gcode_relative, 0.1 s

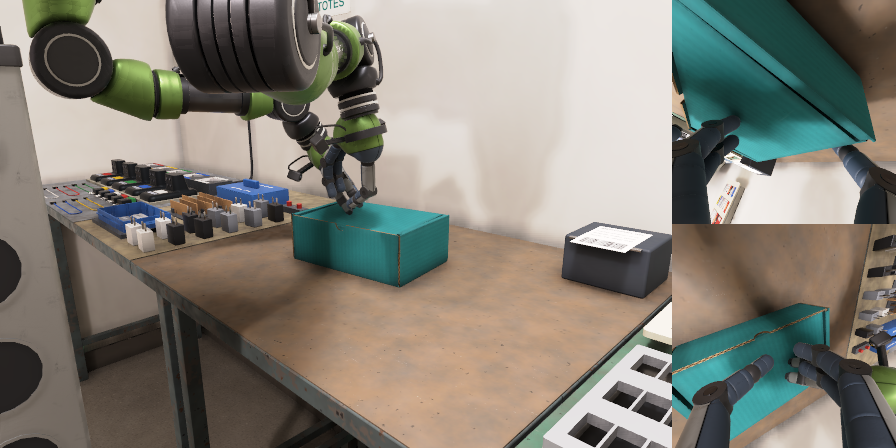R 400 21 135, 13 46 -88, -1 89 46, 24, tips 0 -20 146, 12 19 147, -12 23 146. L 490 88 93, 19 -56 -80, 77 59 -23, 98, tips 0 59 145, 12 -55 147, -12 -57 146. Base. Camera -136 -575 299, 63 73 -26, 75 -66 -3

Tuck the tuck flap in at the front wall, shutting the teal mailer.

T1 G91 G1 X8.9 Y-9.7 Z4.0 A1.5 B1.2 C-1.1 S22.2
T2 G91 G1 X2.4 Y0.8 Z13.6 A0.0 B0.0 C0.0 S94.3
T2 M100 (index) 0.0 -1.1 0.0
